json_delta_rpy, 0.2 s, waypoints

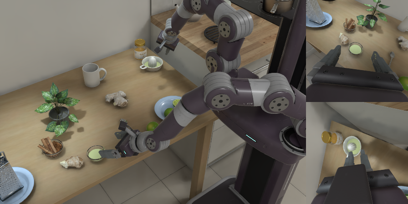R 6 -620 144, -19 -49 -85, -54 78 -33, 23. L 526 -250 116, 39 -76 -52, -89 -45 -1, 94. Camera 898 534 1065, -44 -61 -65, -82 58 1

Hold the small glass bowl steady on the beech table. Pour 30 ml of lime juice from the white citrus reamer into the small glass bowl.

{"right": {"position": {"x": 0.4, "y": 1.2, "z": 4.5}, "rotation": {"roll": 0.4, "pitch": 0.0, "yaw": -0.1}}, "left": {"position": {"x": -1.7, "y": 1.8, "z": 4.1}, "rotation": {"roll": 0.2, "pitch": 0.2, "yaw": -0.2}}}
